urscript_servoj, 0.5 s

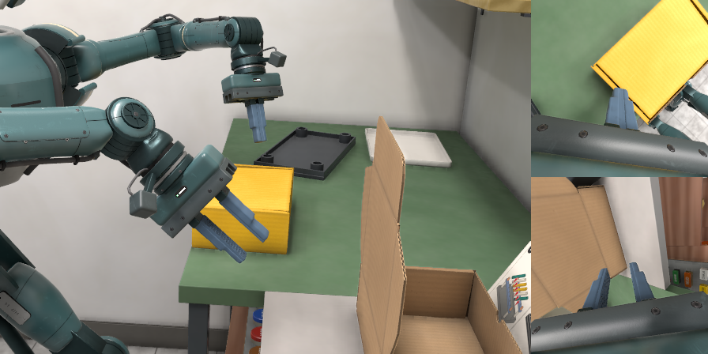R joints 125 71 -123 122 -123 54 -28, 528 -305 936, 76 2 -65, -65 -1 -76, 31. L joints 103 61 -90 109 102 -75 -4, 475 210 935, 25 -34 -91, -80 -60 1, 0. Torso joints 259. Base. Camera 632 -1109 1293, -10 94 -32, 99 12 5
servoj([2.1849, 1.2352, -2.1415, 2.1251, -2.1384, 0.9461, -0.4829]) # right
rq_move(183) # right
servoj([1.8003, 1.0597, -1.5626, 1.8981, 1.7837, -1.3035, -0.0768]) # left
rq_move(255) # left
set_torso([0.259])
set_base([0.000, 0.000, 0.0000])

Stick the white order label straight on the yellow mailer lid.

servoj([2.1080, 1.4168, -2.1182, 1.7810, -1.9929, 0.6235, -0.9667]) # right
servoj([1.8018, 1.0554, -1.5640, 1.8972, 1.7762, -1.3059, -0.0621]) # left
